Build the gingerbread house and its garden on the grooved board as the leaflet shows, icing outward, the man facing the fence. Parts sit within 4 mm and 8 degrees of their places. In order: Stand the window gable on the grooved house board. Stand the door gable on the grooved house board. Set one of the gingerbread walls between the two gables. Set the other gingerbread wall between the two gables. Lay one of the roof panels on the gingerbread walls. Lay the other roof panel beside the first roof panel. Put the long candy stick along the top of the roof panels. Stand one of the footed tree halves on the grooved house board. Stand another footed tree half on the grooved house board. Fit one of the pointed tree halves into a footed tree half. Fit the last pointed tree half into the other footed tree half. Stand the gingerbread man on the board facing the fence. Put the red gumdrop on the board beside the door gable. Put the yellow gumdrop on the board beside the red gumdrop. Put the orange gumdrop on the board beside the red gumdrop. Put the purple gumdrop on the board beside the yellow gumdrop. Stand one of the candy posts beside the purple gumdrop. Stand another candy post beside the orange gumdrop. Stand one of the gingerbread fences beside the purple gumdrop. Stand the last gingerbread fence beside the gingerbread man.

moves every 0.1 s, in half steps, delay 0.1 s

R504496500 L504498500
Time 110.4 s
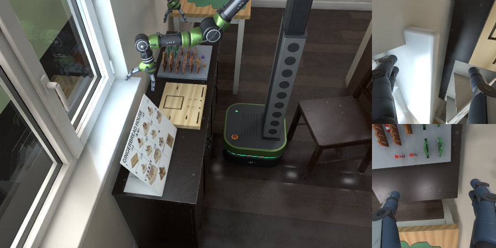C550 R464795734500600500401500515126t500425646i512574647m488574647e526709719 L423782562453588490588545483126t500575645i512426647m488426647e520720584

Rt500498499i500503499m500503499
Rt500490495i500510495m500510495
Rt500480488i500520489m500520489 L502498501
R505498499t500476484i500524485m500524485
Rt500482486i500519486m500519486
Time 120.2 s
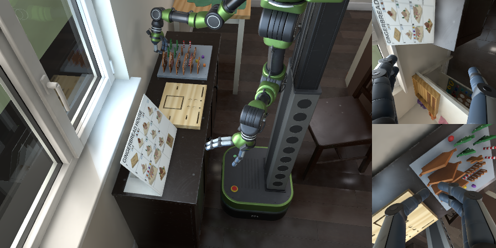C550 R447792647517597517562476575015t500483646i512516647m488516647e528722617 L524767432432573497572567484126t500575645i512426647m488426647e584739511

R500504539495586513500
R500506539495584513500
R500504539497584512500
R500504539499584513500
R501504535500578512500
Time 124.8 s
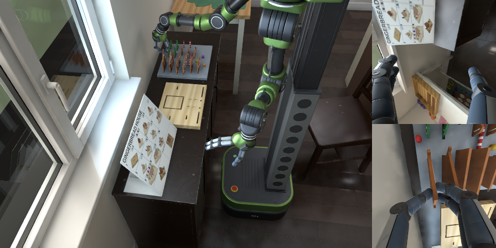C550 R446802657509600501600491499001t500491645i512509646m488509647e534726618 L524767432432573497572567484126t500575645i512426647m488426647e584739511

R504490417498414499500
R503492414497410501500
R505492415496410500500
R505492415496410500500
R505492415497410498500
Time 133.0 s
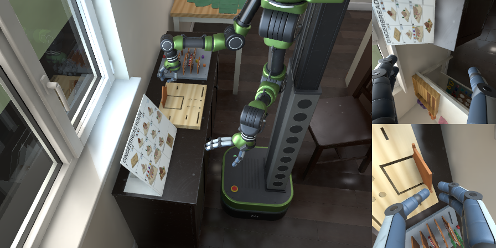C550 R458795589461592508419462545015t500483645i512516647m488516647e554739594 L524767432432573497572567484126t500575645i512426647m488426647e584739511

R588490616485586494500
R588492616486586492500
R588490616484584491500
R588492616485582489500
R587490617485580489500
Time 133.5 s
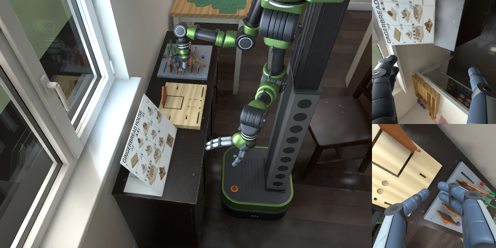C550 R476793613473595518459472587015t500483645i512516647m488516647e568742598 L524767432432573497572567484126t500575645i512426647m488426647e584739511

R585490616487578490500
R585492616488578489500
R585490616488576489500
R587492617488576489500
R587490617488576489500
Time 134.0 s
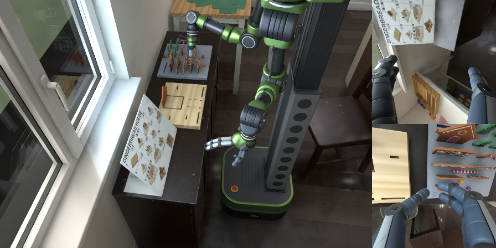C550 R493792637492598518510483598015t500483645i512516647m488516647e573743601 L524767432432573497572567484126t500575645i512426647m488426647e584739511

R589490618488574489500
R587490617488572489500
R584490614488570489500
R579492608486564488500
R568492590488554489500
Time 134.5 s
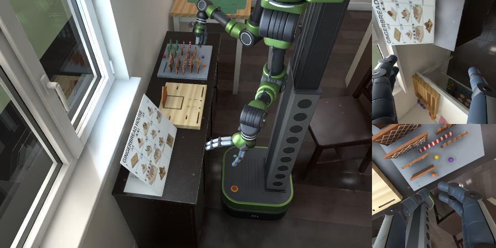C550 R510790662507599509557489581015t500483645i512516647m488516647e573742607 L524767432432573497572567484126t500575645i512426647m488426647e584739511

R553494572488540489500
R535494543493524492500
hold
hold
R503498499
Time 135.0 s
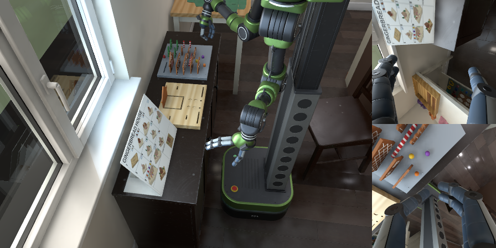C550 R519789673514599500573490567015t500483645i512516647m488516647e571741613 L524767432432573497572567484126t500575645i512426647m488426647e584739511

hold
hold
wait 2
R499498497
hold
hold
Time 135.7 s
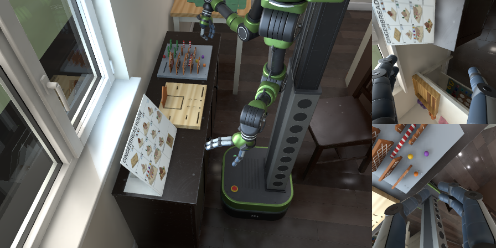C550 R519789673514599500573489567015t500483645i512516647m488516647e571741613 L524767432432573497572567484126t500575645i512426647m488426647e584739511

hold
hold
B500501503
B500503512
B501506526
B502510539
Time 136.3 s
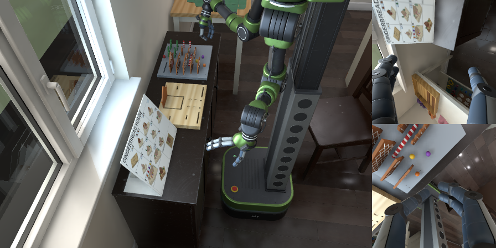C550 R515790671514599500572490569015t500483645i512516647m488516647e568741611 L526767430432573496573567485126t500575645i512426647m488426647e585739509

B502514551
B501516561
B501518569
R504498498 B502519574
B502520576
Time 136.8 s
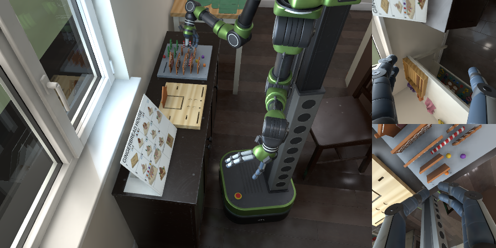C550 R487789642514599504555489583015t500483645i512516647m488516647e551741594 L549767409434573482574567501126t500575645i512426647m488426647e590739498

B502520577
B502520574
B502518569
B501516561
B501513551
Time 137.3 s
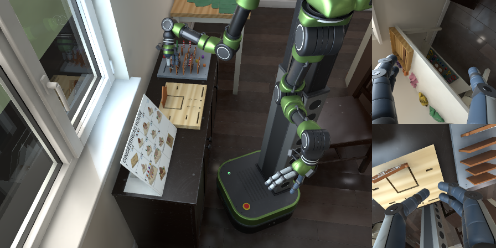C550 R464789603513599507534489593015t500483645i512516647m488516647e538741574 L580767392441573466572567519126t500575645i512426647m488426647e598739490

B501510539
B501507527
B501503513
hold
hold
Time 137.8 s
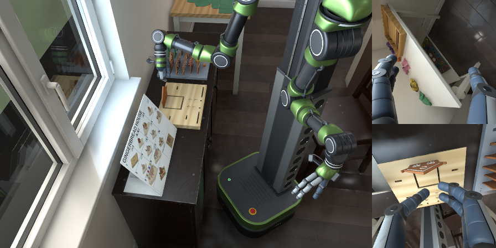C550 R456789580511599509521489597015t500483645i512516647m488516647e533741562 L599767386445573459568567528126t500575645i512426647m488426647e603739485

hold
hold
hold
hold
hold
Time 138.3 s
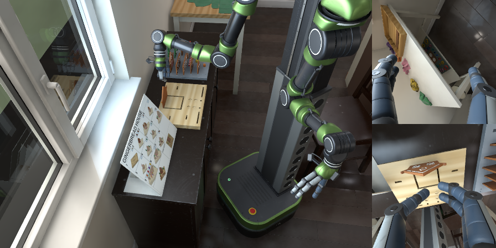C550 R456790581512599508522489597015t500483645i512516647m488516647e533741562 L598767386446573459569567528126t500575645i512426647m488426647e603739485

hold
R503500523500512500500
R504502549498526499500
R504504585499546497500
R505506611499560497500
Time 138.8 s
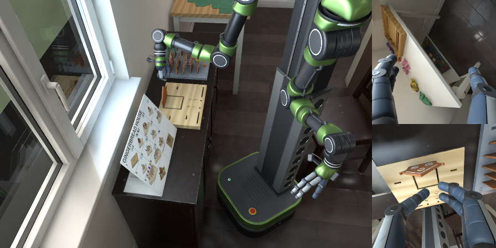C550 R456790585513599507529490595015t500483645i512516647m488516647e532740564 L598767386446573459569567528126t500575645i512426647m488426647e603739485

R506506633498572496500
R507506647497578498500
R509506653497582498500
R509506656498582499500
R509506656498584499500
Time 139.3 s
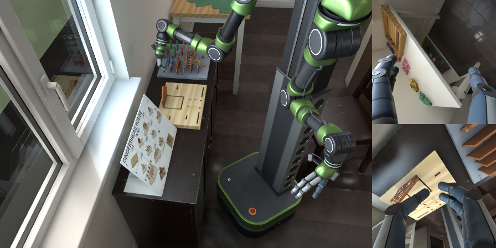C550 R456791610516599498569490572015t500483645i512516647m488516647e528738572 L598767386445573459569567528126t500575645i512426647m488426647e603739485

R509506656498584499500
R509506656498584499500
R509508653498582499500
R507508643497576501500
R508508627499568502500
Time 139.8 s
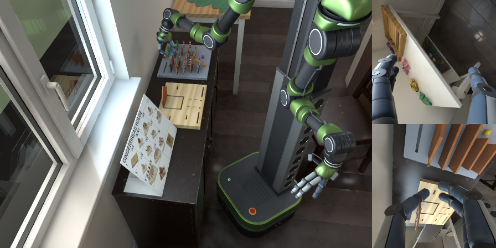C550 R457794645513598485598490516015t500483645i512516647m488516647e522729592 L598767386445573459569567528126t500575645i512426647m488426647e603739485

R507514592499550502500
R505520559502532501500
R503518527502516501500
hold
R502502501
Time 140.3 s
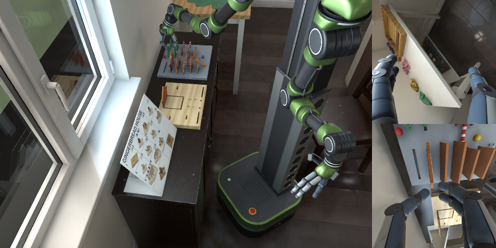C550 R457797660507598481599490488015t500483645i512516647m488516647e521724600 L598767386445573459569567528126t500575645i512426647m488426647e603739485

hold
hold
hold
R503514499
R504532498503500499500
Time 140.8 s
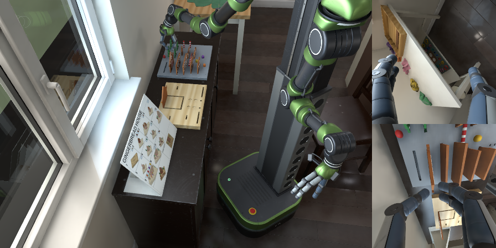C550 R457797660507598481599491487015t500483645i512516647m488516647e521724600 L598767386446573459569567528126t500575645i512426647m488426647e603739485

R504550498
R502556497
R502550497
R504536498
R503520499
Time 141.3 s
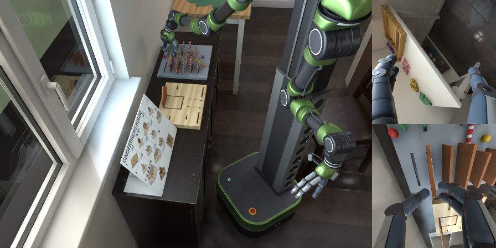C550 R457808660507598482599490487015t500483645i512516647m488516647e519722602 L598767386445573459569567528126t500575645i512426647m488426647e603739485

hold
hold
Rt500504500i500496500m500496500
Rt500505500i500495500m500495500
Ri500495500m500495500
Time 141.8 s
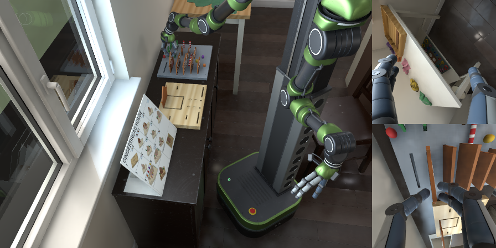C550 R457809660507598482599490487010t500486645i512513647m488513647e518721603 L598767386445573459569567528126t500575645i512426647m488426647e603739485

Rt500505500i500495500m500495500
Rt500505500i500495500m500495500
Rt500499500i500498500m500495500
Rt500505498i500496498m500496498
Rt500512494i500492496m500492496
Rt500517491i500489494m500489494
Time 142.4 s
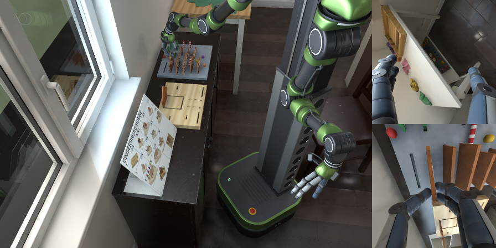C550 R457809660507598482599491487004t500488646i512509647m488509647e518721603 L598767386446573459569567528126t500575645i512426647m488426647e603739485

Rt500516492i500489495
Ri500488495
Rm500488495
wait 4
R502496497
hold
hold
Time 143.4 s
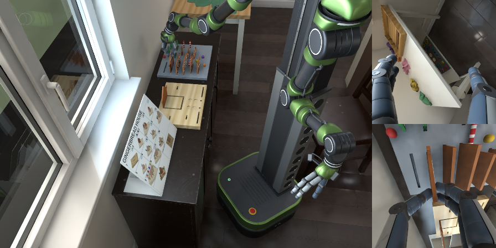C550 R457809660507598482599490487001t500490644i512509646m488509646e518721602 L598767386446573459569567528126t500575645i512426647m488426647e603739485

hold
hold
R503478499
R502458497
R501434491
R499420478
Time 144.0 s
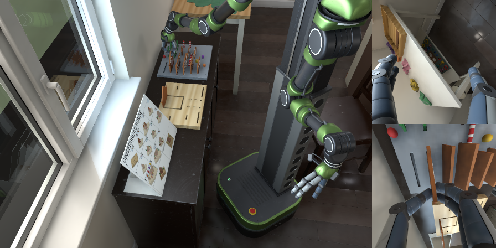C550 R457806660507598482599491487001t500490644i512509646m488509646e520724600 L598767386446573459569567528126t500575645i512426647m488426647e603739485

R497404461
R499396442
R504404417
R513426394497500501500
R522458374
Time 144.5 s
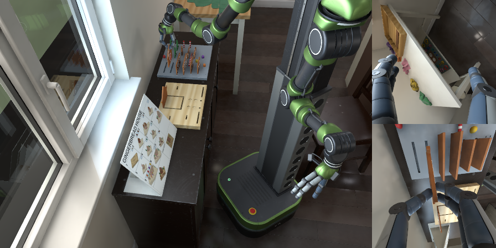C550 R457787650507598483599491487001t500490644i512509646m488509646e526732588 L598767386446573459569567528126t500575645i512426647m488426647e603739485

R530486365496500500500
R534504361496500500500t500514494
R536512362496500500500
R536516362495500501500
R538516363
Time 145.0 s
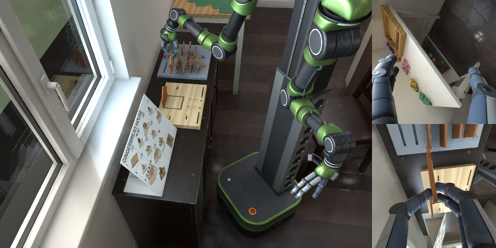C550 R463785622506598481599491487001t500490645i512509646m488509646e539741568 L598767386446573459569567528126t500575645i512426647m488426647e603739485

R536518362495500501500
R536516362496500500500
R535516363496500500500
R537518364496500500500
R537522369495500501500
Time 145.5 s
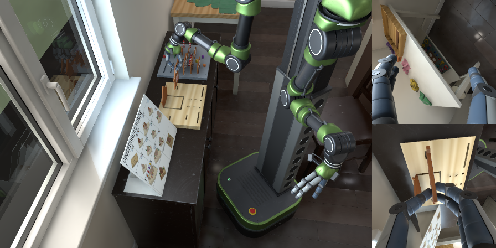C550 R471789594506598479599491487001t500490645i512509646m488509646e556744552 L598767386446573459569567528126t500575645i512426647m488426647e603739485

R533530378
R524546415
R515558451
R506554482
R503542495
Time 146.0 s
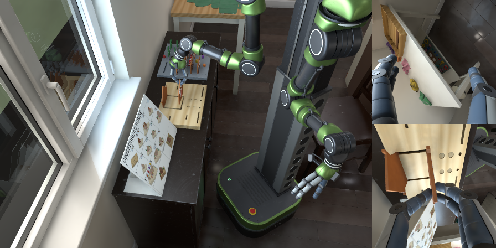C550 R476797575506597477599491487001t500490645i512509646m488509646e567743547 L598767386445573459569567528126t500575645i512426647m488426647e603739485

hold
R502510501
hold
hold
hold
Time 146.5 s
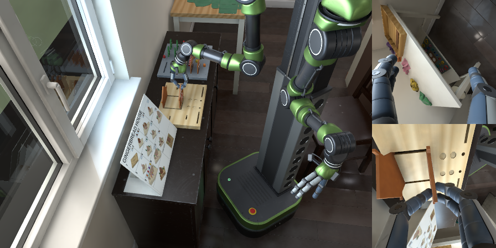C550 R476801575506597477599491487001t500490645i512509646m488509646e567743547 L598767386445573459569567528126t500575645i512426647m488426647e603739485

hold
hold
R501500503
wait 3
R502504501499500497500
R502508501499500495500
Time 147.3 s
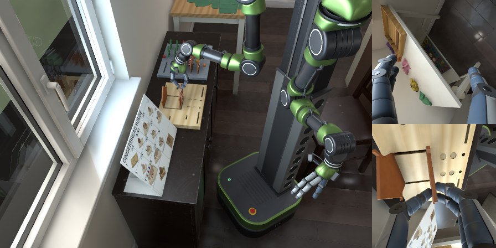C550 R476801575506597477599491487001t500490645i512509646m488509646e567743547 L598767386445573459569567528126t500575645i512426647m488426647e603739485

R502508501
R502506501
R502506501
R502508501
R502508501
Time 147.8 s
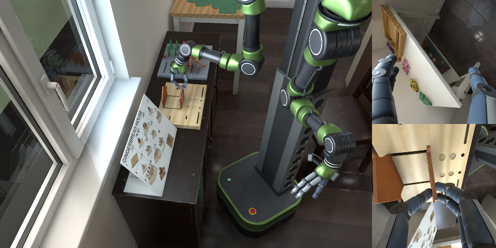C550 R476803575508597476599489487001t500491645i512509646m488509646e566743547 L598767386445573459569567528126t500575645i512426647m488426647e603739485

R502506504
R503504506t500513494i500487494m500487494
R503504506
R502504504503500499500
R501504498505500499500
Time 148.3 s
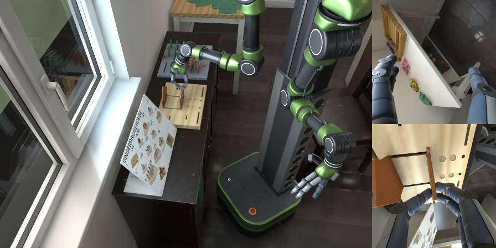C550 R476804576508597476599489487001t500491645i512509646m488509646e566743547 L598767386445573459569567528126t500575645i512426647m488426647e603739485

R500508493508500498500
R501510491510498499500
R501510491
hold
hold
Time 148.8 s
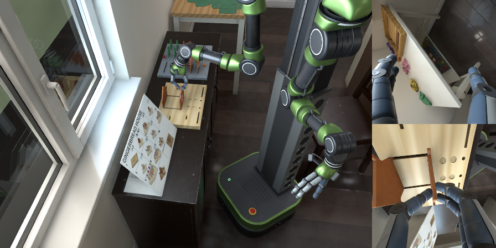C550 R476805576508598481599489487001t500491644i512509646m488509646e566743548 L598767386445573459569567528126t500575645i512426647m488426647e603739485

hold
R503496495
R503484495498502499500
R502480497494502503500
R500480500490502506500
R502486501490500506500
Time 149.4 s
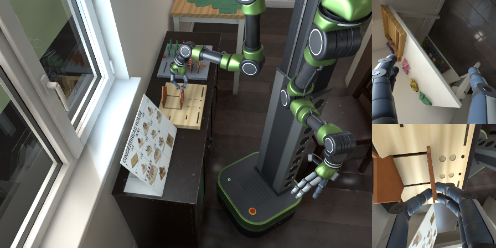C550 R476802575507597478599490487001t500491644i512509646m488509646e567743547 L598767386446573459569567528126t500575645i512426647m488426647e603739485

hold
hold
hold
hold
R501502498501500498500
R501506498
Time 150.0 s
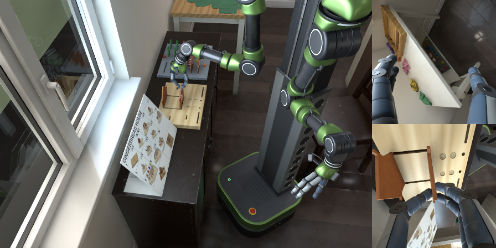C550 R476802575506597476599491487001t500491644i512509646m488509646e567743547 L598767386445573459569567528126t500575645i512426647m488426647e603739485

R501510498
R500510500
R502510501
R502508504
R502504508
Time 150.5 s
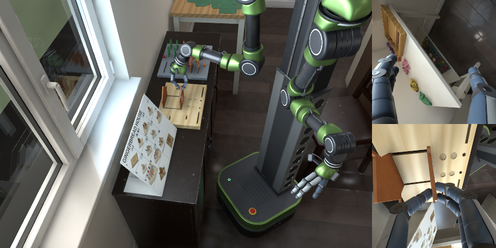C550 R476804575507597476599490487001t500491644i512509646m488509646e566743547 L598767386445573459569567528126t500575645i512426647m488426647e603739485

R503502511
R502502508503500499500
R502504501507500500500
R500506496510500499500
R501508491510500499500
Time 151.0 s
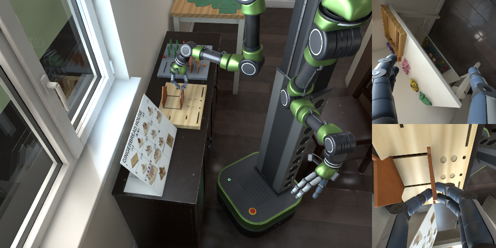C550 R476804576507598479599490487001t500491644i512509646m488509646e567743547 L598767386445573459569567528126t500575645i512426647m488426647e603739485

R501508491
hold
hold
hold
R502494497
R502484497498500499500t500512495i500486493
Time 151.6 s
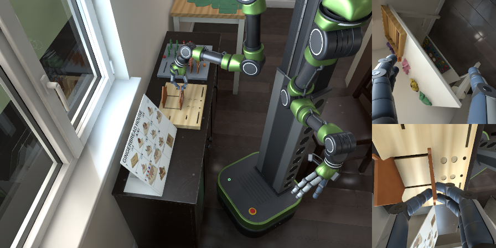C550 R476804575507598482599490487001t500491644i512509646m488509646e567743547 L598767386445573459569567528126t500575645i512426647m488426647e603739485

R504480498493500500500
R502480501489500503500
R502486501489500503500
hold
hold
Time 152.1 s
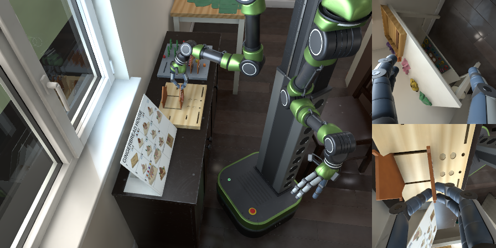C550 R476801575506597476599491487001t500490645i512508646m488509646e567743547 L598767386445573459569567528126t500575645i512426647m488426647e603739485

hold
hold
R501502498499502502500
R502506497497502505500
R504508498
R503510499
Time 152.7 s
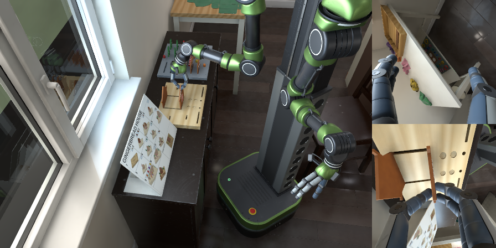C550 R476802574504597475599492487001t500490645i512508646m488509646e567743546 L598767386445573459569567528126t500575645i512426647m488426647e603739485

R502508501
R502506504
R503504511
R504502516502500501500
R503502511504500500500
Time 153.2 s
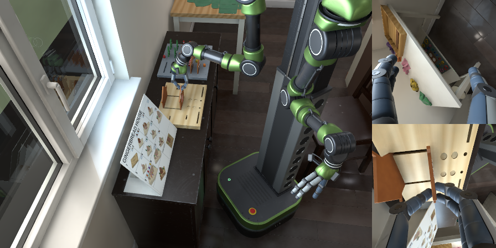C550 R476804576504597475599493486001t500490645i512508646m488509646e567743546 L598767386445573459569567528126t500575645i512426647m488426647e603739485

R501504503507500500500
R501506494508500498500
R501508491508500498500
R501506494507500500500
hold
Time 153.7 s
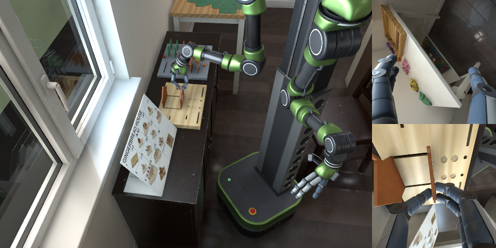C550 R476805575505598480599492486001t500490645i512508646m488509646e568742546 L598767386445573459569567528126t500575645i512426647m488426647e603739485

hold
hold
R499504497
R501510494
R500514493
R500514493t500510496i500490496m500490496
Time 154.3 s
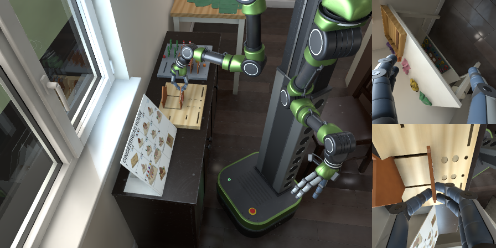C550 R476806575504598481599493486001t500490645i512508646m488509646e569742546 L598767386445573459569567528126t500575645i512426647m488426647e603739485

Rt500503499i500497499m500497499
Rt500499500i500501500m500501500
Rt500498500i500502500m500502500
Rt500497500i500503500m500503500
Rt500496500i500504500m500504500
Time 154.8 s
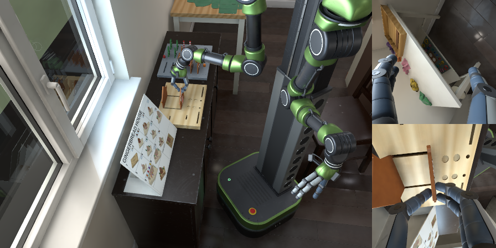C550 R476807574504598481599493486005t500488645i512510646m488511647e569742546 L598767386445573459569567528126t500575645i512426647m488426647e603739485

Rt500495500i500505500m500504500
Rt500497500
Rm500502500
hold
hold
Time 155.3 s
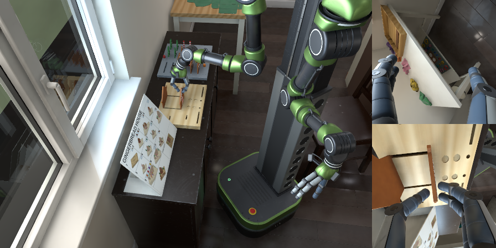C550 R476808574504598481599493486015t500484645i512516646m488515647e569742546 L598767386445573459569567528126t500575645i512426647m488426647e603739485

R502480501t500499500
R502458501
R503438506
R508434518
R518456552503500499500
R532484588505500499500
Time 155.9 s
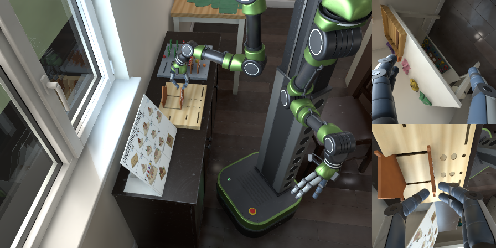C550 R476799576504598481599493486016t500483645i512516646m488516647e569742546 L598767386445573459569567528126t500575645i512426647m488426647e603739485

R540508618506500497500
R546518633509500496500
R547522638509500496500
R548524641511500497500
R551524640511500497500
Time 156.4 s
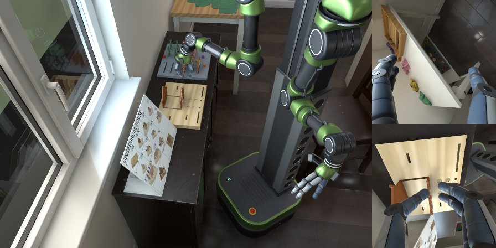C550 R483800597505599485599492486016t500483645i512516646m488516647e562743546 L598767386445573459569567528126t500575645i512426647m488426647e603739485

R551524640511500497500
R551524640511500497500
R548522641511500497500
R548522641511498497500
R549522639511498497500
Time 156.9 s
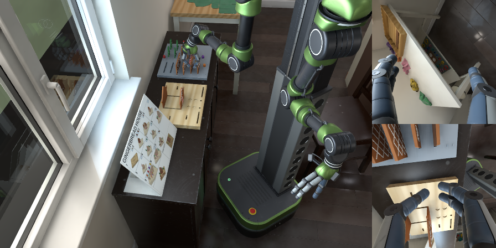C550 R494805629507599492599492485016t500483645i512516646m488516647e551743559 L598767386445573459569567528126t500575645i512426647m488426647e603739485

R546522628509498496500
R542522612509500496500
R529524582
R519526550
R509520524
